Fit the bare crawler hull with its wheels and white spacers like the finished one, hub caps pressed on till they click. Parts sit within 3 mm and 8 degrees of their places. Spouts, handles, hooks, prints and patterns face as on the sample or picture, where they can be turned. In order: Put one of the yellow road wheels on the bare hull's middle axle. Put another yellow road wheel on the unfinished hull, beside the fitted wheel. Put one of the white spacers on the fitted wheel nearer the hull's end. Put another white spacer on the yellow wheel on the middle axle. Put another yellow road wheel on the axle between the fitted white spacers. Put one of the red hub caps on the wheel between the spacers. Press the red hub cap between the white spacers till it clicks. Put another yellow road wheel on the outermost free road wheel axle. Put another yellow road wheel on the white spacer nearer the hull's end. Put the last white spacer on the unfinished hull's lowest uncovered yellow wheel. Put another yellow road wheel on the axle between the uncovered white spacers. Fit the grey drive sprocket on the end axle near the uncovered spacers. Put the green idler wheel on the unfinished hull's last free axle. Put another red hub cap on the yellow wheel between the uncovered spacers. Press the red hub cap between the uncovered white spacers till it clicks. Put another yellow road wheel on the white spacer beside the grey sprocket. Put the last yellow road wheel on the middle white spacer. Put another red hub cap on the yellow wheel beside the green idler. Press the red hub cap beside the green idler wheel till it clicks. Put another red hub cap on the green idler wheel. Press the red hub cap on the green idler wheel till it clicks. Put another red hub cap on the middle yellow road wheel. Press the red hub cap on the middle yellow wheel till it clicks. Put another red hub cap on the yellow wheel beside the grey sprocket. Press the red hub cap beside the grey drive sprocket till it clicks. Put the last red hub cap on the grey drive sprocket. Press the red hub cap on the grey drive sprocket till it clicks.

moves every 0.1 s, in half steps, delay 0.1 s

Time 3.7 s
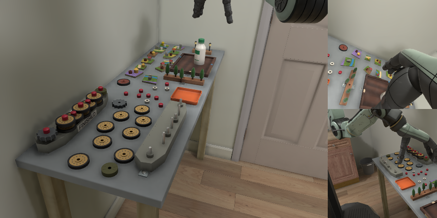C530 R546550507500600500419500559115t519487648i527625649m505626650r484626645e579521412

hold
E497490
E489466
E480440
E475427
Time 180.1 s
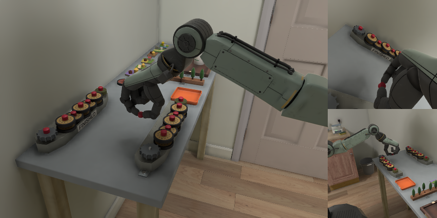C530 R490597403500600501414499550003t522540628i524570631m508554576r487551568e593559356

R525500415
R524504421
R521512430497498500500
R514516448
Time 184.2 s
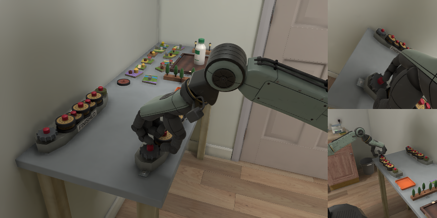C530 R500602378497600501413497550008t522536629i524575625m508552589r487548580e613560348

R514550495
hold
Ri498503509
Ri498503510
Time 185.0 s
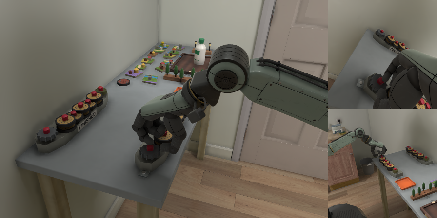C530 R500601378496600500413497550008t522536628i524575630m508552589r487548580e613560348

R503488498t500498500i498508507
R502480499t500495500i497512504
R501470502t500492501i497516501
R510448500t500490500i499509495
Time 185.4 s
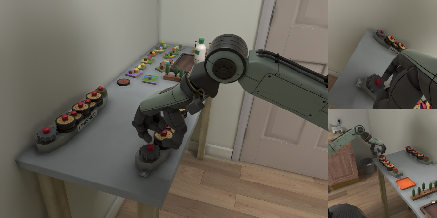C530 R501596377500600500413500550019t522532629i521586637m508552589r487548580e611560348

R522426499t500489503i500506497
R536418498t498490505i500503500
R543422498
R539440499t498497503
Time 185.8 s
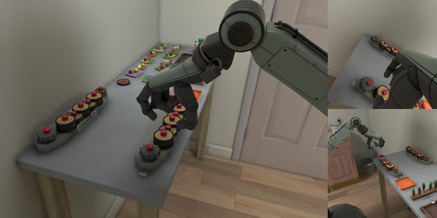C530 R508580377499600500413499550034t520520633i521593635m508552589r487548580e612560348

R529462499
R516484498
R504496499t501500500
hold
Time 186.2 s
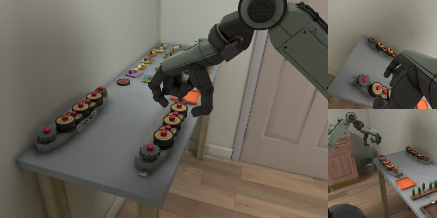C530 R512574377500600500413500550035t520519634i521593636m508552589r487548580e613560348

hold
hold
hold
hold
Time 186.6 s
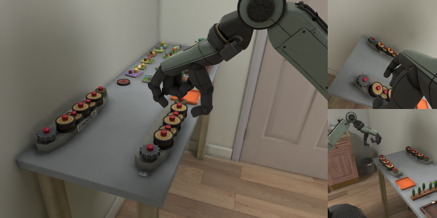C530 R512574377500600500413500550035t521519634i521593636m508552589r487548580e613560348

hold
hold
hold
hold
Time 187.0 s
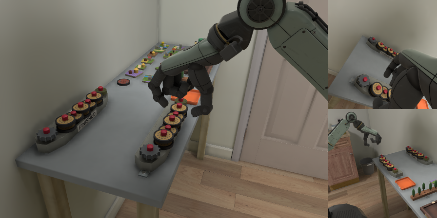C530 R512575377500600500413500550035t521519634i521593636m508552589r487548580e613560348

done
